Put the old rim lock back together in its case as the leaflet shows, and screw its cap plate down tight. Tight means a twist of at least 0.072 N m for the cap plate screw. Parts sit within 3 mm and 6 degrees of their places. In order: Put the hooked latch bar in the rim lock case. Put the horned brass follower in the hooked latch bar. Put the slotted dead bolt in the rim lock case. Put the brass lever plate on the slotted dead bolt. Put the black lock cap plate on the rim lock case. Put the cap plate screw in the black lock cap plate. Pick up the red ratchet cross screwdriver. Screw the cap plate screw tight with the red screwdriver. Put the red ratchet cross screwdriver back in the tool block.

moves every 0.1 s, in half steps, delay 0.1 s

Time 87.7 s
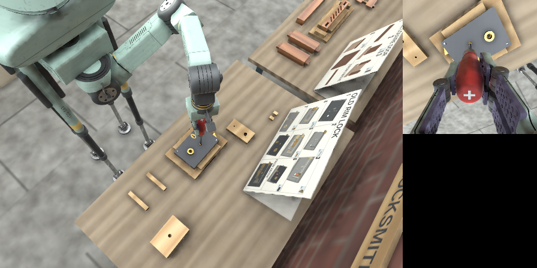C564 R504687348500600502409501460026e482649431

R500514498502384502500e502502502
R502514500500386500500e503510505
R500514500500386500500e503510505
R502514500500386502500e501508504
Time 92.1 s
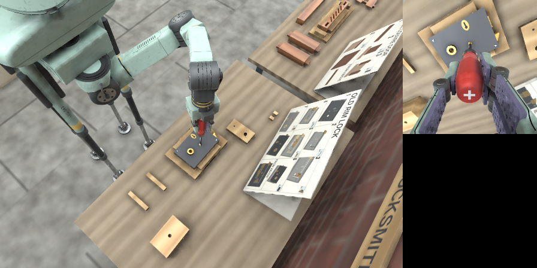C564 R504687348501600497591501541026e490663431

R500514500500420502500
R500514500500398502500e471458516
R500514500500388502500e466448513
R500514498500388502500e471456508
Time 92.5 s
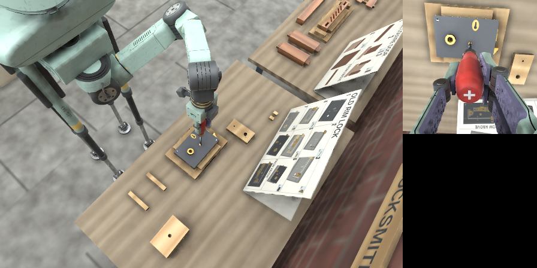C564 R504687348502600498550501587026e485656433

R500514498500388502500e488480502
R500514500500388502500e502504498
R500514500500386502500e509512497
R500514500500386502500e502502498
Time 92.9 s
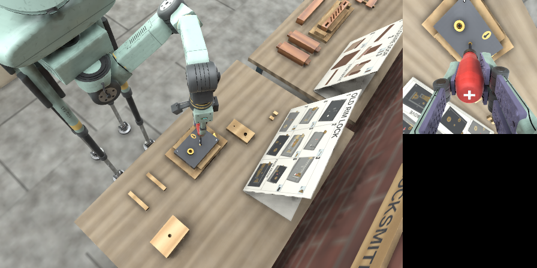C564 R504687348503600500472501596026e482650433

R500514500500386502500e502502498
R500514500500388502500e507510497
R502514500500384502500e502504498
R502514500500386502500e504504499
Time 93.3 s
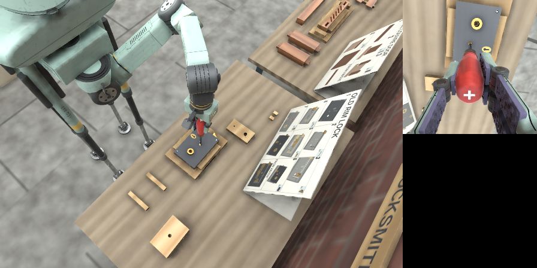C564 R504687348502600501411501545026e482650432

R500514500500386500500e500498500
R500514498500386500500e500500498
R500514498500386502500e506508499
R502514500500386502500e504506501
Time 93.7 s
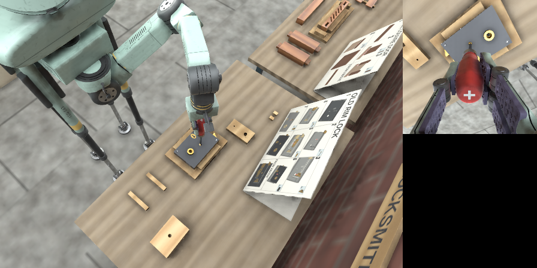C564 R504687348501600502406501465026e482649431

R502514500500386502500e502504502
R500514500502386500500e506512501
R500514498502384500500e502504502
R500514500502388502500e499502504
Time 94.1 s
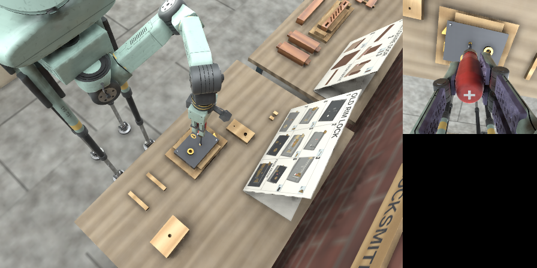C564 R504687348499600501462501408026e483650431

R502514500500384502500e503510505
R500514500502386502500e499504504
R500514500502388502500e499502504
R500514500502388500500e503510505
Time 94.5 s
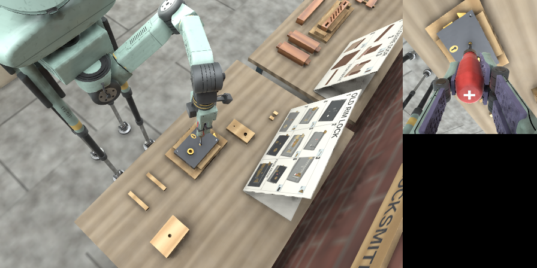C564 R504687348498600500543500409026e482650432

R500514500502388502500e507516505
R502514500500392502500e499506506
R500514500500408502500e497500506
R500514500500432502500e495498505
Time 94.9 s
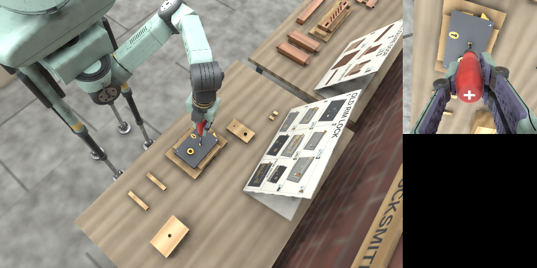C564 R504687348499600498594500466026e482650433

R500514500502484502500e504508501
R500514500502536502500e517526496
R500514500502576502500e529542492
R500514500502600502500e534550487
